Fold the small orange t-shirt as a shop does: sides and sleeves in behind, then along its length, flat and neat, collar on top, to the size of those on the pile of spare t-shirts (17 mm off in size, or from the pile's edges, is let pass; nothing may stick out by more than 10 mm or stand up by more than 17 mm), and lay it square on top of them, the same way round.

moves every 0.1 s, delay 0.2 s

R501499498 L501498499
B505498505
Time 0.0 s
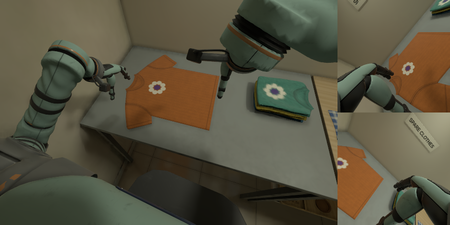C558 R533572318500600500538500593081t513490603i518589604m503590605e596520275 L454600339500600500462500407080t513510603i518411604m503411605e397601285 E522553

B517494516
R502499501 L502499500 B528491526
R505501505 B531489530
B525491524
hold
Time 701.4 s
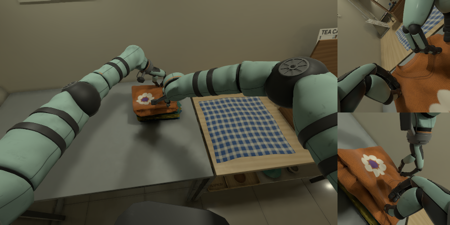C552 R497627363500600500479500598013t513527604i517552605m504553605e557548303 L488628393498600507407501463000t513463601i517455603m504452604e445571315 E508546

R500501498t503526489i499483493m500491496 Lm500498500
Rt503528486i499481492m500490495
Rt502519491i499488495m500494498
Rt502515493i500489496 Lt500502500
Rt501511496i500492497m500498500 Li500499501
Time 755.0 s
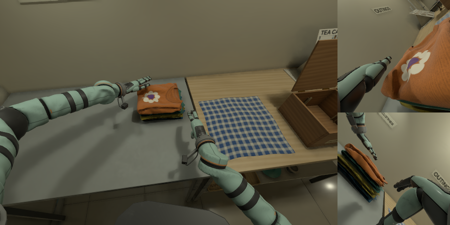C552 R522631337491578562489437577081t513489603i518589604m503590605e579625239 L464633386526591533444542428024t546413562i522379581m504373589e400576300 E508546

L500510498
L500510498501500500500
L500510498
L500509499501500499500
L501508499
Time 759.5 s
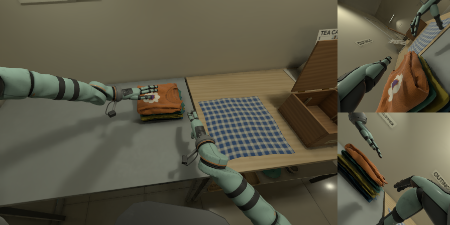C551 R522631337491578562489437577081t513489603i518589604m503590605e579625239 L470627367535590527416543467024t546413562i522380582m504371586e403548307 E508546

L503501490502507500500
L503501490501507501500
L503500491501506501500
L504500493501505500500
L503500494501504500500
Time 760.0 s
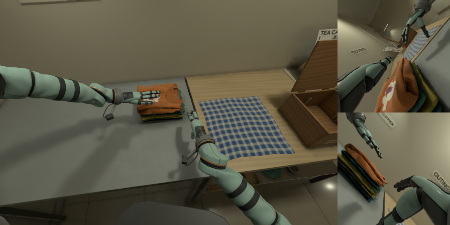C551 R522631337491578562489437577081t513489603i518589604m503590605e579625239 L471628362537589525412543479024t546413562i522380582m504371586e403548307 E508546

L502500496501503501500
L501499497
hold
hold
hold
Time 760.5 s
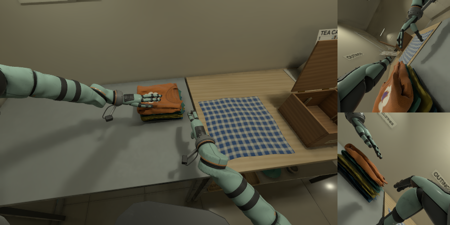C551 R522631337491578562489437577081t513489603i518589604m503590605e579625239 L472629360538589525411542485024t546413562i522380582m504371586e404548308 E508546

L501500499
L501501499
L501503499
L501505499501501499500
L501507500
L501508500
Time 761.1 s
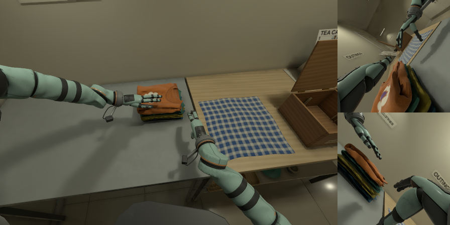C551 R522631337491578562489437577081t513489603i518589604m503590605e579625239 L472631360538589525411543485024t546413562i522380582m504371586e404550308 E508546

L501508500
L501508499501500500500
L501508499
L501509500
L501508500501501500500
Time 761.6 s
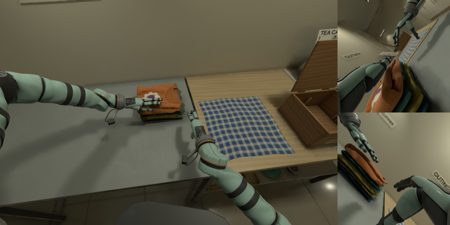C551 R522631337491578562489437577081t513489603i518589604m503590605e579625239 L473636361539588525411543486024t546413562i522380582m504371586e405554309 E508546

L501508499
L501508499
L501507500
L501506499501500500500
L501504499
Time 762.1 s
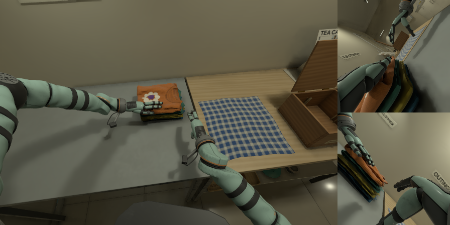C551 R522631337491578562489437577081t513489603i518589604m503590605e579625239 L473641361540588526411544488025t546413562i522380582m504371586e407559309 E508546

L501502500
L501501500
L500501499500500500500
hold
L501499499
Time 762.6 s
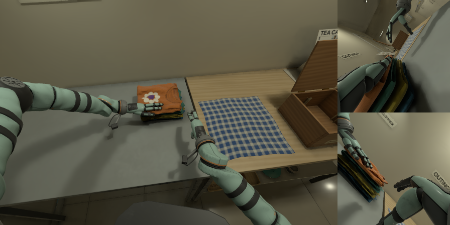C551 R522631337491578562489437577081t513489603i518589604m503590605e579625239 L473644362540588526411544488025t546413562i522379581m504371586e408561309 E508546

hold
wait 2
L500497499
L500494498
L501491498
L500488499500500501500
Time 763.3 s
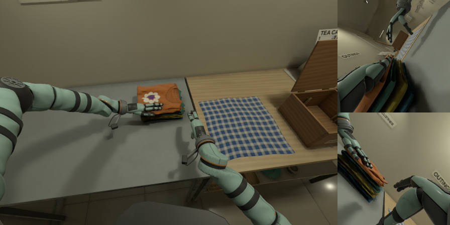C551 R522631337491578562489437577081t513489603i518589604m503590605e579625239 L473643361540588526411544488025t546413562i522379581m504371586e407560309 E508546

L499485499
L500484498500500501500e499485501
L499483499500500502500
L498483499499500503500
L498483500498500504500
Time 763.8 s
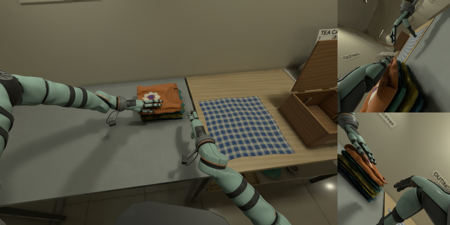C552 R522631337491578562489437577081t513489603i518589604m503590605e579625239 L472636361538589526410542488025t546413562i522380582m504371586e406553309 E508546

L497482501498500506500
L496481503498500506500
L494482504497500506500
L493482505497500507500
L492482506497500507500e509478501
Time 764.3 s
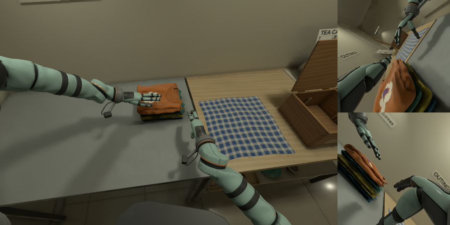C552 R522631337491578562489437577081t513489603i518589604m503590605e579625239 L470627363529593523407533486025t546413562i522380582m504371586e407541310 E508546

L491482507497499507500e506483500
L491483507497499506500e506485500
L492485506498500505500e506488500
L493488505499500504500e505492501
L495491503499500503500e505494501
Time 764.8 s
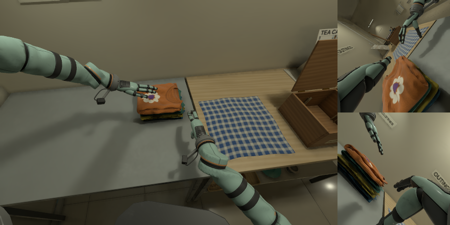C552 R522631337491578562489437577081t513489603i518589604m503590605e579625239 L464619366518597518404521484025t546413562i522380582m504371586e410531309 E508546

L497494501499500502500e502497500
L499496501
L500497500500500501500
hold
hold
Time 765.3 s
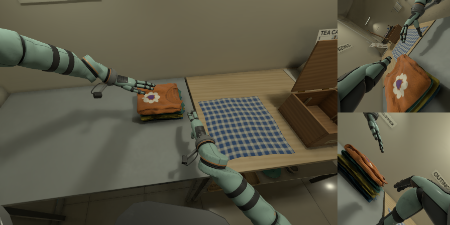C551 R522631337491578562489437577081t513489603i518589604m503590605e579625239 L462617368515597517403517484025t546413562i522380582m504371586e411530309 E508546

hold
Lt501500500i500507506m500503503
Lt503502502i498525513m500517512
Lt506504502i497543510m500540514
Lt505505503i498542502m500550506
Lt503503502i499529494m500540496
Lt503503501
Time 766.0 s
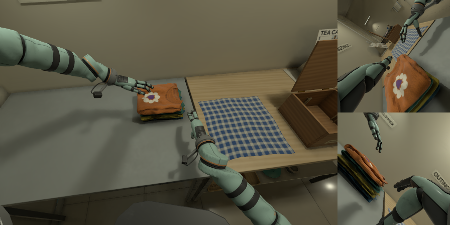C551 R522631337491578562489437577081t513489603i518589604m503590605e579625239 L462617368514598517403517484000t550415564i520412595m504398600e411529309 E508546

Lm500508496
Lt502502501
hold
Rt515507502i500506498m500503500
Rt540533497i502515492m500510498
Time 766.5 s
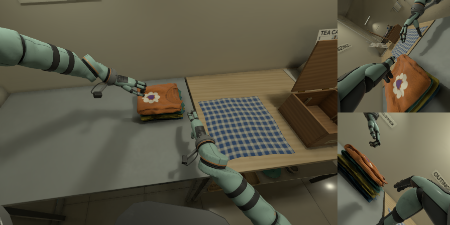C551 R522631337491578562489437577081t513489603i518589604m503590605e579625239 L462617368515598517403517484000t554419566i520432588m504429593e411529309 E508546

Rt550559483i504526482m500527490
Rt534576466i504525481m500528488
Rt502570461i503518485m500527484
Rt485546473m500513490
Rt483523487m500508493
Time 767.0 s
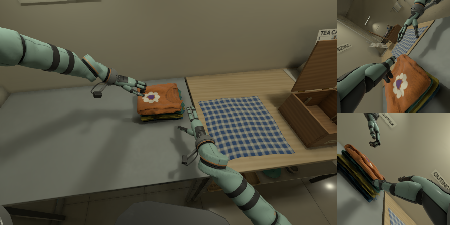C551 R522631337491578562489437577042t566563577i522614588m503620594e579625239 L462617368515598517403517484000t554419567i520432588m504430593e411529309 E508546

Rt489510494i500502498m501504496
Rt493504498
R499498500t496502499i500500499 L502498501500499500500
R498497501499500500500i500500499 L504498503500497500500
R496496502i500502498 L506498506500495499500e501505503
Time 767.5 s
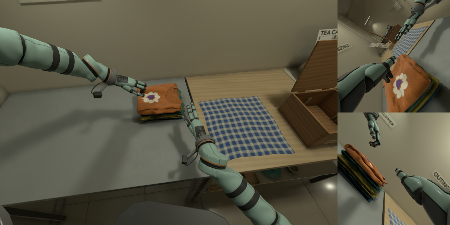C551 R522631337491578562489437577024t547587563i522618585m504629586e579625239 L463616368514598517403517483000t554419567i520432588m504430593e412529309 E508546

R494494503498499500500i501504496 L508497509500493499500e502508504
R492493505497499499500 L510497512500492499500
R492493506497499499500i500501498 L512496513500491499500
R492494506 L512497513500491499500
R491494506497499500500 L512497513500490498500
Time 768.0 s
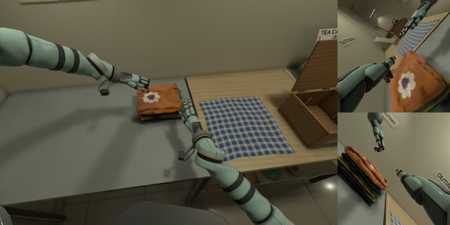C552 R518629340491580559487441580025t546587563i523621582m504629586e576624244 L467616374514597518406519470000t554419567i520432588m504430593e414531311 E508546

R491494506497499500500i500499500 L512498512500490498500
R491495505497499499500i500499500e495496514 L512497512500490499500
R490495505497499499500e497494516 L512497512499490499500
R491496505497499500500i501503496e498494517 L512498512500490499500
R492496506497499500500e499494517 L513498511500491499500
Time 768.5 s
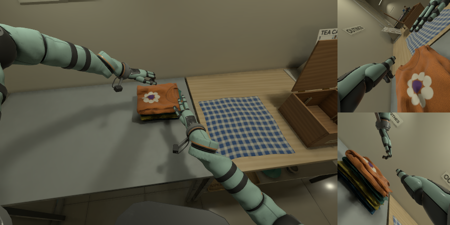C552 R513627343491584554485445582023t546587563i522616587m504629586e573622251 L473615382513597519414520453000t554419567i520432588m504430593e420533314 E508546

R492496506497499500500e498493517 L512498510500491499500
R491496505497499500500e498492516 L512498511500490499500
R491497505497499499500i500503496e498492516 L512498510500490498500
R492497505497499499500e498492516 L512498509500490498500
R491497505497499500500e498492515 L512498509500490499500
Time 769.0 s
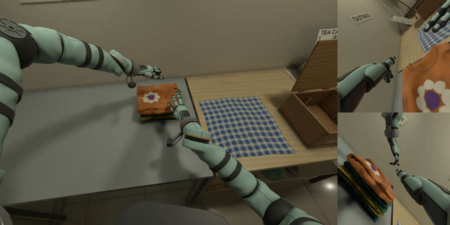C552 R508626347491587549484450585024t546587563i523618585m504629586e571619260 L480615389512597520425522438000t554419567i520432588m504430593e427534316 E508546

R491498506497499500500e497491515 L512498509500491499500
R491498506497499500500e497491516 L513499508501491499500
R490498506497498499500i500499500e497490516 L514500509501491499500
R490499506497498499500i500502497e496490516 L514502509501491498500
R490499506497499499500e493491514 L515502509501490498500
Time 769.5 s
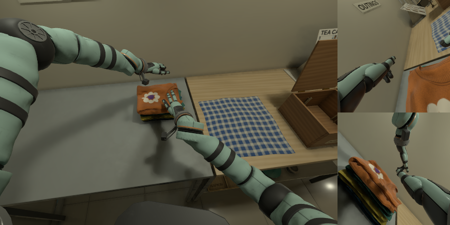C552 R502626351491590543481456588024t546587563i522618585m504629586e569614268 L486616394510597521438523425000t554419567i520432588m504430593e435536317 E508546

R490500506496499499500 L515504509501490499500
R490501507496499500500 L515504509502491499500
R490501507497499500500 L515505508502491498500
R490501506497499499500 L514506508501490498500
R490501505497498499500 L514506508501490499500e524517499
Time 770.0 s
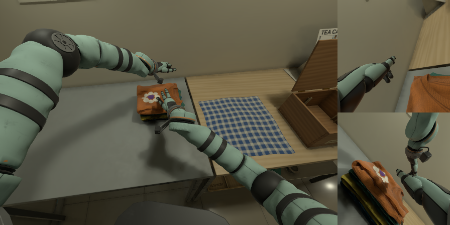C552 R497627354492593537479462590024t546587563i522618585m504629586e564610274 L494619400510596525453526416000t554419567i520432588m504430593e445542319 E508546

R491502505497498500500 L513507506501491499500e519520499
R492502505497499500500 L512508504501491499500e515522498
R492502504496499499500 L510508504502491498500e513524498
R493502503496499499500 L508508503501491498500e512524497
R495503502497499499500i500499500 L506508501501491499500
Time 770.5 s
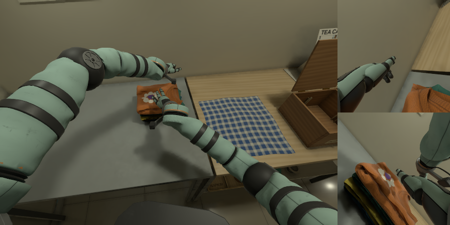C552 R491629358492595530476469592024t546587563i522618585m504629586e559606278 L501624405508596527470528409000t554419567i520432588m504430593e454552318 E508546

R497503502498499499500i500502497 L504508499501492499500
R498504501498499500500 L503508498502495499500
R498505500 L502510498
R498506500499500500500 L502511498501498500500
R499507500 L502511498
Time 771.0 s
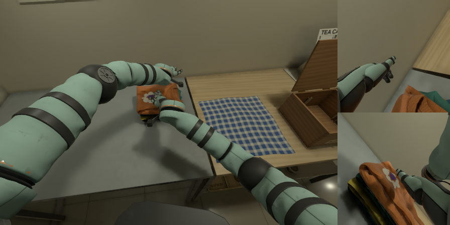C552 R489632359493596526474473593024t546587563i522618585m504629586e557605279 L503630406506595529481530406000t554419567i520432588m504430593e459560316 E508546

R499508500499500499500 L502511497501498500500
R499508500 L501511497
R499507499499500500500 L500509498501499500500
R500505499 L499508497501499500500
R500503499 L500504496
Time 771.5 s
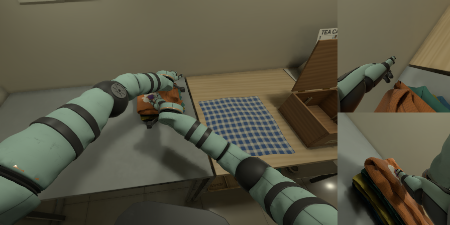C552 R489637359494597524474475593024t546587563i522618585m504629586e555605279 L504637406506595530484530406000t554419567i520432588m504430593e464570313 E508546

R500501499 L499501497
R501500499 L499500497
R501499499
Ri500499500
Ri501502497
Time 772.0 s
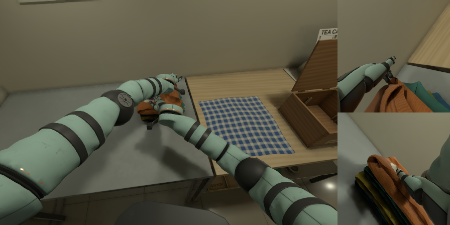C552 R489639359494597524474475593023t546587563i522617586m504629586e555605279 L504639406506595530484531406000t554419567i520432588m504430593e466573311 E508546

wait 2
R500499499i500503496
R500501499
R500502498
hold
Ri500499500
R500500499i501503496
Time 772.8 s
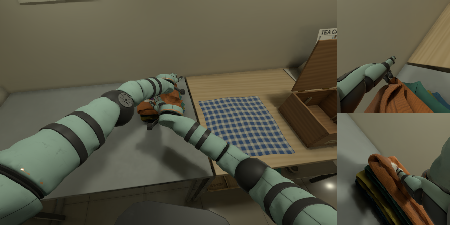C552 R489640359493597524474475593024t546587563i522618584m504629586e555605279 L504639406505595530484531406000t554419567i520432588m504430593e466573311 E508546

Ri500500499
Ri501504494
Ri500501497
R501500499i501504493
Ri501502496
Ri501502495m499499500
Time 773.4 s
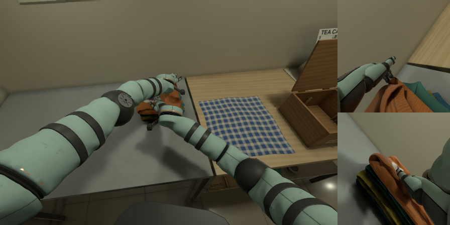C552 R489640359493597524474475593025t546587563i522619584m504629585e555605279 L504639406505595530484531406000t554419567i520432588m504430593e466573311 E508546

Ri501502494
Ri500503493
Ri500501500
Ri500502500m500499501
Ri500498505
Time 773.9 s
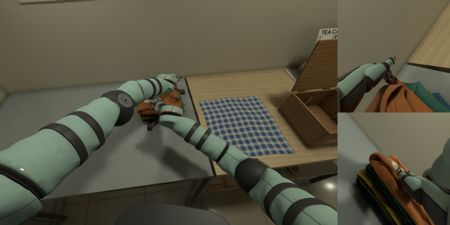C552 R489641359493597524474475593026t546587563i523623577m503629585e555605279 L504639406505595530484531406000t554419567i520432588m504430593e466573311 E508546

Rm500499502
hold
hold
R500499498 L500498496
L500498495
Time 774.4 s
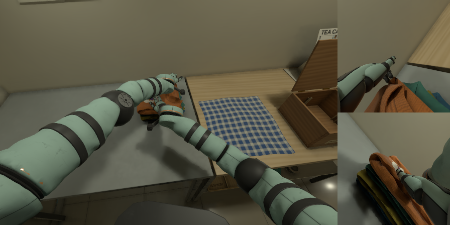C552 R489640359493597524474475593025t546587563i523621581m503629585e555605279 L504639406505595530484531406000t554419567i520432588m504430593e466573311 E508546

L500497494
R500499499 L500497493500499500500
R500500499 L500498492
Rm500498502 L500497492e492496503
L500497492e491498503
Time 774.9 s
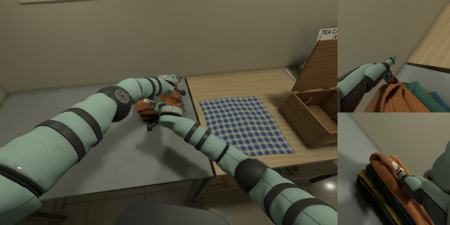C552 R489641359493597524474475593026t546587563i523621581m503629585e555605279 L504639404505595531485531406000t554419567i520432588m504430593e464570313 E508546

L499497493e491497503
L499496493e493496503
R501500499 L498496493e493495503
L498496493
L498496493
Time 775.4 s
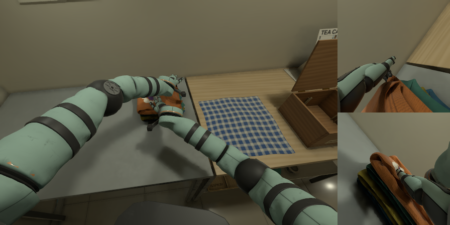C552 R489641359493597524474475593025t546587563i523621581m503629585e555605279 L504638402505595531485531406000t554419567i520432588m504430593e459567315 E508546

Ri499499500 L499495493
Ri499499499 L498496494
R500500498 L498496494
Rm501497503 L498496494
L499497494
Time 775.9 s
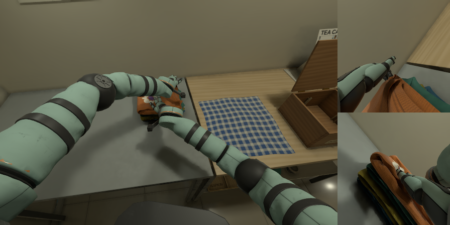C552 R489641359493597524474475593025t546587563i522620580m503630585e555606279 L503637399505595531485531406000t554419567i520432588m504430593e455564317 E508546

R501500499i500500501m501497504 L499497494
Rm500497504 L498497495
Ri501499502m500496505 L499498496
Ri500498503 L500498496
hold
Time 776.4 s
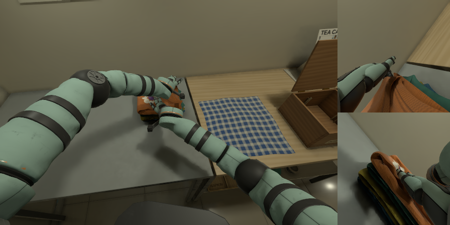C552 R489642359493597524474475593026t546587563i522621580m504630584e555606279 L503636397505595531485531406000t554419567i520432588m504430593e452562317 E508546

Ri500499502m500495505
hold
Rm500495505
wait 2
L500498500
Rm500495506 L500497503
Ri500499501 L500497505500501501500
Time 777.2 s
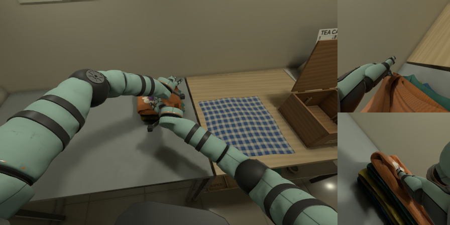C552 R489641359493597525474475593025t546587563i522621582m504629585e555606279 L503636397505595530485531406000t554419567i520432588m504430593e452562317 E508546

L500495506
R500500499 L498492507
L496489507
L494488507
L493489505
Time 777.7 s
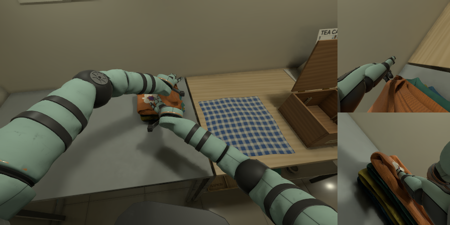C552 R489641359493597525474474593025t546587563i522620582m504629586e555606279 L502634401505595530484531406000t554419567i520432588m504430593e454562317 E508546

L491491504
L490492503
Ri500499500 L489493502
L489493501
L490494500e495494501
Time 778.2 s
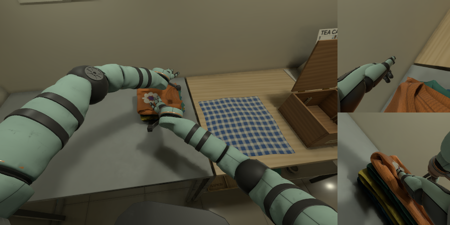C552 R489641359493597525474474593025t546587563i522620582m504629586e555606279 L498630404505595530484531406000t554419567i520432588m504430593e450559318 E508546

Rm500494505 L491495499
Ri500499501 L494496499
Ri500499502 L496498499
L498498498
hold
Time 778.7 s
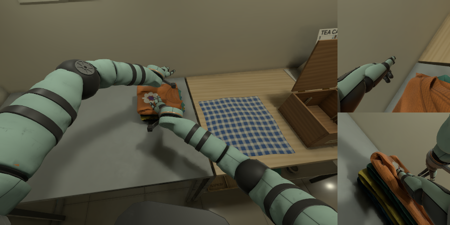C552 R489641359493597525474474593025t546587563i522620581m504629585e555606279 L493628405505595530484531406000t554419567i520432588m504430593e447556318 E508546

Ri500500501 L500498498
hold
Rm500495506
L498499498499499501500
Rm500495506 L496500497498499501500
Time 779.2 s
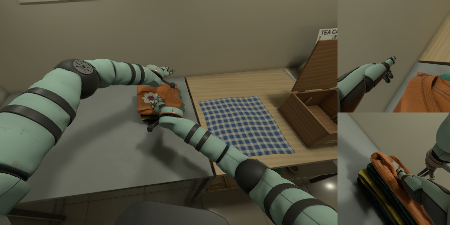C552 R489641359493597525474474593025t546587563i522621582m504628585e555606279 L493628405505595530484531406000t554419567i520432588m504430593e447556319 E508546

Ri501499500 L494502496497499502500
Ri501500499 L492504495495498503500
Ri501500499 L491506495494497503500
Ri500499499 L492508495493497504500
Ri500499499 L495509496493497504500
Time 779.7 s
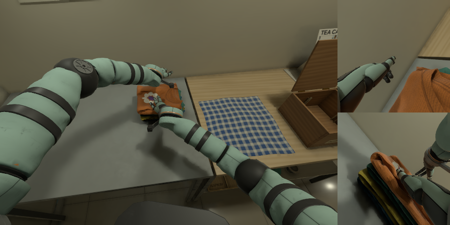C552 R489641359493597525474474593024t546587563i523620583m504629586e555606279 L490630403501597524486524404000t554419567i520432588m504430593e447556319 E508546

Ri500500498 L497510497494497503500
Ri500500498m500496505 L499510497497498502500
Ri500500497 L500508497
Ri500500496 L500506497
R500500499i501502493m500497503 L500504498500500500500
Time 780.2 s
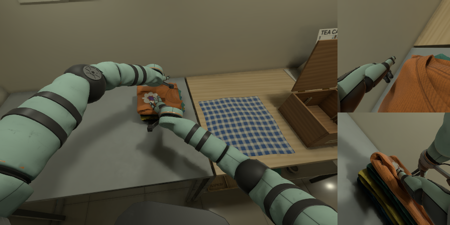C552 R489641359493597525474474593024t546587563i522619583m504629586e555606279 L487636402495599515489514402000t554419567i520432588m504430593e451560318 E508546

Ri501502495m500498502
Rm500497502
Ri500500503m500496504
hold
R501500499i499499504
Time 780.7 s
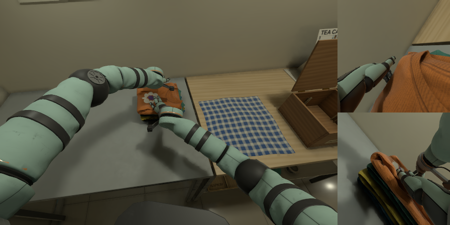C552 R489641359493597525474474593026t546587563i523621577m503629585e555606279 L487638402495599515489514402000t554419567i520432588m504430593e452562317 E508546

Ri499498503 L500498497
Ri500499502m500495505 L500498496
R500500499i500499501 L500498496
L500498495
L500498494
